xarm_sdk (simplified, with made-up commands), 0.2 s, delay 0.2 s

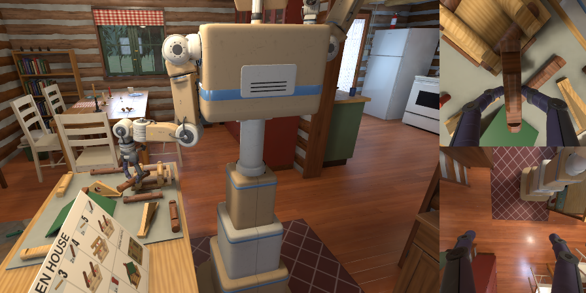R 284 -378 545, 0 0 -100, 0 100 0, 126, tips 0 -74 146, 0 74 147. L 103 497 87, 0 -2 -100, -70 -71 2, 23, tips 0 20 145, 0 -20 146. Base. Camera -867 344 635, 89 -21 -40, -24 -97 -1
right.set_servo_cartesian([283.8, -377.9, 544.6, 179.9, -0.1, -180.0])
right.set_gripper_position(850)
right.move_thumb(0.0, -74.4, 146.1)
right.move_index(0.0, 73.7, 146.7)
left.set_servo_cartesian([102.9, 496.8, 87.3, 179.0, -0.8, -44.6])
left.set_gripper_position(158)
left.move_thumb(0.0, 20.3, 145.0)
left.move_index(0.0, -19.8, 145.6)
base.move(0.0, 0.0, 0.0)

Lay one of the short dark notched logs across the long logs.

right.set_servo_cartesian([283.8, -377.8, 544.6, 179.9, -0.1, -180.0])
right.move_index(0.0, 73.6, 146.8)
left.set_servo_cartesian([216.5, 463.7, 88.5, 179.6, -0.1, -70.3])
left.set_gripper_position(60)
left.move_thumb(0.0, -1.4, 135.5)
left.move_index(0.0, 13.1, 129.8)
base.move(0.0, 0.1, 0.0)
